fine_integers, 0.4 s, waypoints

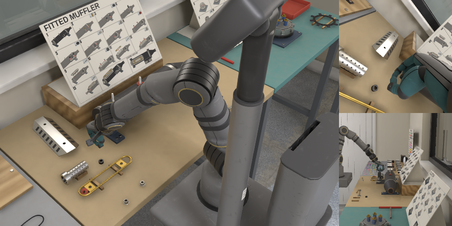R 457 134 904, 0 0 -100, 99 -17 0, 0, tips 15 33 91, 16 43 92, 6 36 62. Base. Camera -328 648 1828, 51 -55 -66, -74 -68 0
45691,13373,90407,24028,20219,53,0,1487,3300,9081,1591,4343,9225,570,3645,6186,0,0,0

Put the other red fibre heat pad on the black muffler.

43625,14549,89033,22596,20124,-1668,467,1457,2477,9070,1468,5395,9150,567,3653,6206,8,12,-1
